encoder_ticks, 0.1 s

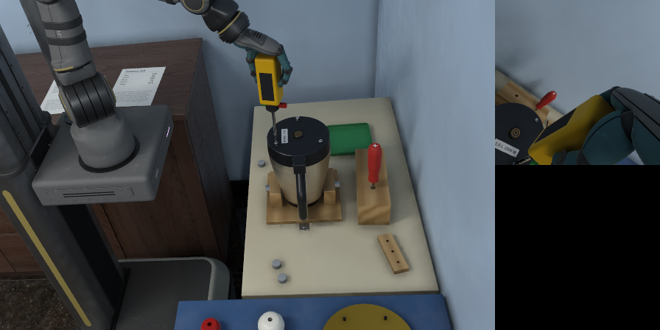R joints 58 -13 46 111 11 40 -2, 472 -45 374, 2 -1 -100, 97 -23 2, 36, tips 13 13 104, 17 61 105, 3 61 105. Torso joints 527. Base. Camera 550 -928 952, -13 73 -67, 99 6 -13
2710,1895,2570,3311,2171,2507,2022,36,13,13,104,17,61,105,3,61,105,527,0,0,2048

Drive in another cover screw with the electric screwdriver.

2710,1898,2573,3322,2167,2495,2024,21,14,47,93,17,39,98,4,47,100,527,0,0,2048
